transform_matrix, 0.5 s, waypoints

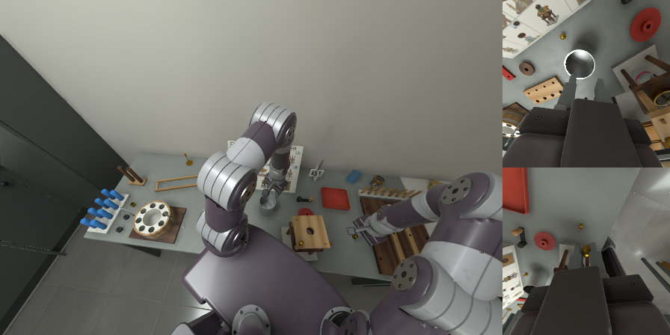R 408 -177 228, 1 0 -100, -51 -86 0, 17. L 365 202 221, -1 0 -100, -12 -99 1, 36. Base. Head 39 54. Camera 0 46 965, 45 36 -81, 63 -78 0
right matrix: 0.858 -0.514 0.008 0.408 -0.514 -0.858 -0.004 -0.177 0.009 -0.001 -1.000 0.228; gripper: 0.017
left matrix: 0.993 -0.115 -0.008 0.365 -0.115 -0.993 -0.005 0.202 -0.008 0.005 -1.000 0.221; gripper: 0.036
base: 0.000 0.000 0.000
head: 0.676 0.951

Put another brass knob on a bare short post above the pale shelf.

right matrix: 0.952 -0.306 -0.001 0.329 -0.306 -0.952 -0.001 -0.106 -0.001 0.001 -1.000 0.299; gripper: 0.000
left matrix: 0.962 0.272 0.000 0.402 0.272 -0.962 -0.004 0.264 -0.001 0.003 -1.000 0.166; gripper: 0.039
head: 0.674 0.952
